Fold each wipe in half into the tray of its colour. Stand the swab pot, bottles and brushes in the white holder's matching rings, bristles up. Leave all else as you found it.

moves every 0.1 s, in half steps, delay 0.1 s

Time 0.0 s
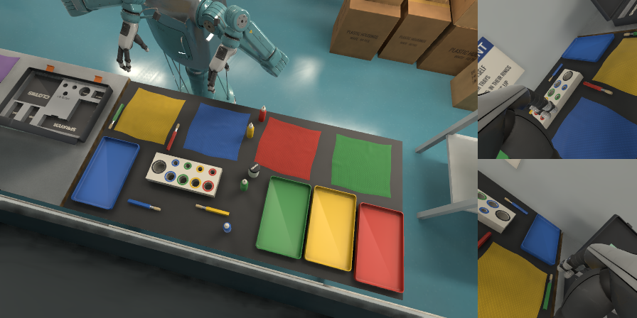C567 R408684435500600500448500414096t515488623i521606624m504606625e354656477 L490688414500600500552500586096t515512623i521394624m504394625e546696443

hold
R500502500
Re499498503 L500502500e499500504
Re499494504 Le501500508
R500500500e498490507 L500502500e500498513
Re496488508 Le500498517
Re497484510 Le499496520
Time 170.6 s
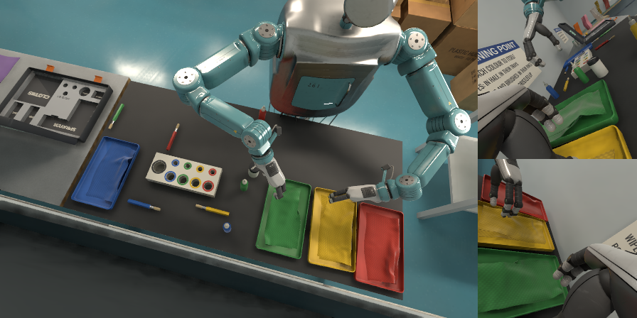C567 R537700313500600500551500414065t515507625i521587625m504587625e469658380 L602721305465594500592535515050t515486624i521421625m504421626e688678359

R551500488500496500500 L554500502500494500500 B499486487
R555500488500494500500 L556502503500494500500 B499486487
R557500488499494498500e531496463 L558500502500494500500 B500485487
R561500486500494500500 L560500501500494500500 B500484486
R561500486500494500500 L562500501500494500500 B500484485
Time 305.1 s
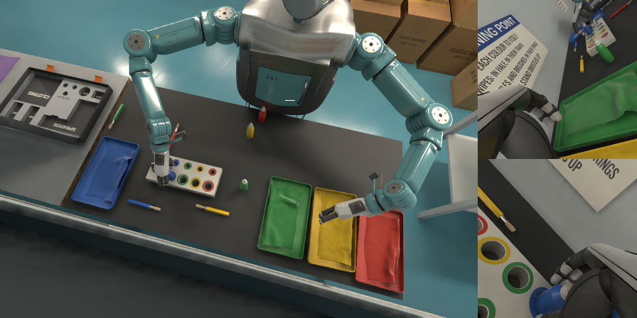C567 R440730331500600500486500401046t515516624i522577626m504577625e424656421 L590711286483598490595519523064t515493624i521414625m504414625e660665354

R502446499
R515440499e498474505
R537438495500498500500
R563450492500494500500
R584472491500492500500
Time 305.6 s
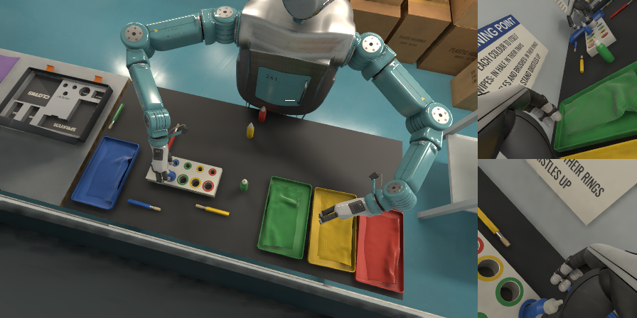C567 R443717330500600500486500401046t515516624i522577626m504577625e423652422 L590711287483598490595519523064t515493624i521414625m504414625e660665354

R595490491500492500500t500498500i500502500m500502500
R599496491500492500500e515496454
R599496491500492500500e519492448
R598494490502492499500
R598494490502492499500
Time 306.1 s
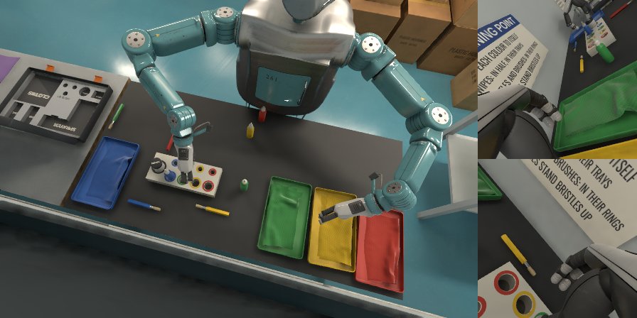C567 R467713328499600500493500400049t515515624i522579626m504579625e427651411 L590711286484598490595518523064t515493624i521414625m504414625e660665354

R597494492500492500500
R597494492500492500500
R598498490499492498500e545496437
R597506486499494498500
R593518485500496500500
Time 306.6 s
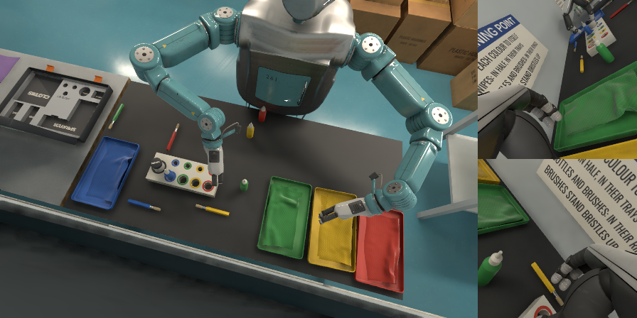C567 R496712325500600500501500400050t515515624i522579626m504579625e439650392 L590711286484598490595518523064t515493624i521414625m504414625e660665354

R584534484
R570542483500498500500
R553548487
R531554493e529528479
R514552497
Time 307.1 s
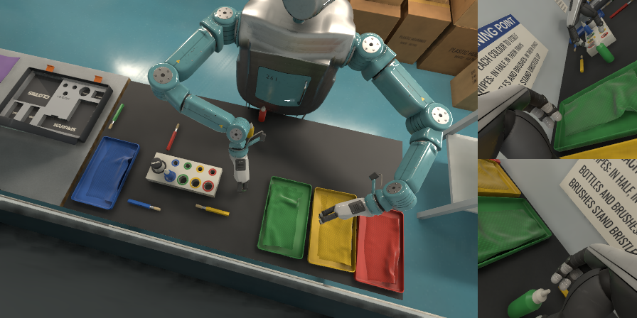C567 R514721322500600501503501400050t515514624i522579626m504579625e450656382 L590711286484598490595518523064t515493624i521414625m504414625e660665354

R504546499
R500536500t500506500i500495500m500495500
R500526500
R500518500i500495500m500495500
Rt500504500i500494500m500495500
